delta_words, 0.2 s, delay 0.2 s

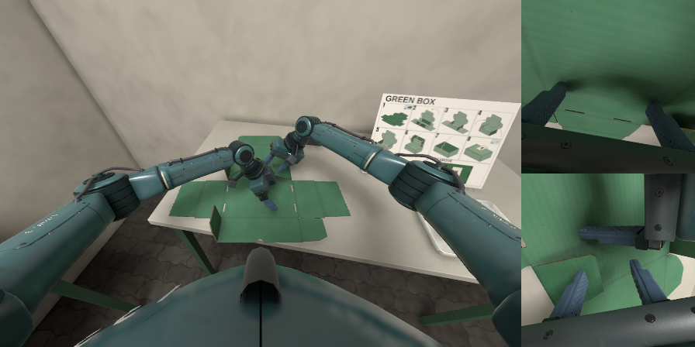R 48 452 492, -46 88 11, -89 -46 -6, 56. L 44 485 386, 48 88 0, 1 0 100, 106. Base. Head 0 45. Camera 503, 0 71 71, 100 0 0

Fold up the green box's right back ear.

R right 30 up 30 near 3 tipaway 3 cw 1 tipright 7 close 1 L right 1 down 15 near 2 tipleft 1 open 1 B500500500
